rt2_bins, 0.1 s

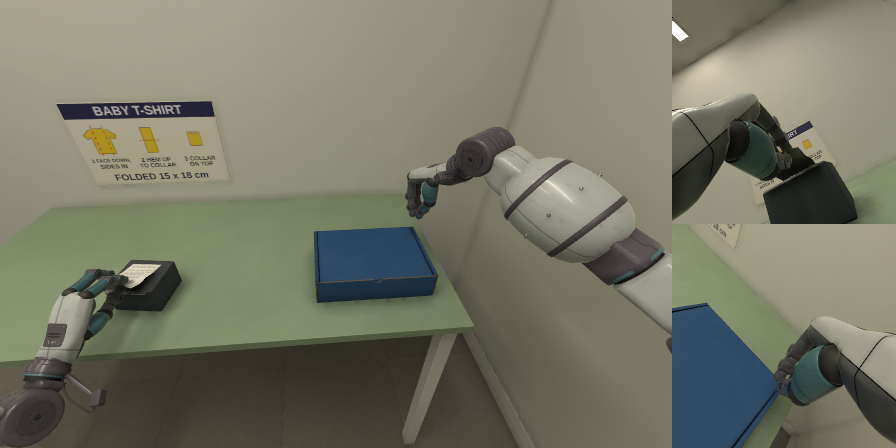R 880 -287 956, 8 3 -100, 94 34 8, 0, tips 20 50 152, 30 64 154, 5 63 154. L 733 443 887, 95 -12 -28, -27 4 -96, 0, tips 22 -54 151, 30 -71 154, 6 -72 153. Base. Head -5 35. Camera 232 -8 1381, 82 -7 -57, -9 -100 0

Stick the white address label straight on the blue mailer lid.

0 128 128 128 128 128 128 255 128 128 128 128 128 128 128 128 128 129 128 130 128 130 128 255 128 128 128 128 128 128 128 128 128 128 128 128 128 128
